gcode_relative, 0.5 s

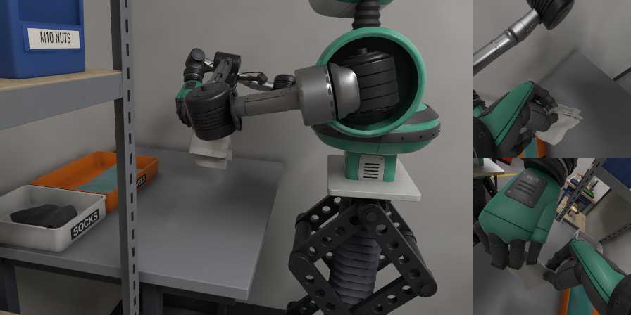R 477 -195 212, -14 -1 -99, -5 100 0, 4, tips 17 31 125, 22 49 125, 6 52 127, -12 47 122, -28 49 109. L 383 -203 217, 14 2 -99, -6 100 1, 6, tips 13 -37 124, 21 -58 125, 4 -59 126, -13 -58 123, -29 -58 110. Base. Camera 106 942 470, 20 -94 -29, -97 -22 5

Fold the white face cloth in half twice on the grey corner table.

T1 G91 G1 X0.0 Y0.0 Z0.0 A0.0 B0.0 C0.0 S0.0
T2 G91 G1 X0.0 Y0.0 Z0.0 A0.0 B0.0 C0.0 S31.2
T2 M100 (thumb) -0.8 12.9 1.6
T2 M100 (index) 0.4 -7.7 0.9
T2 M100 (middle) 0.3 -5.5 0.0
T2 M100 (ring) 0.2 -1.8 -2.1
T2 M100 (little) 1.2 -6.1 -1.3
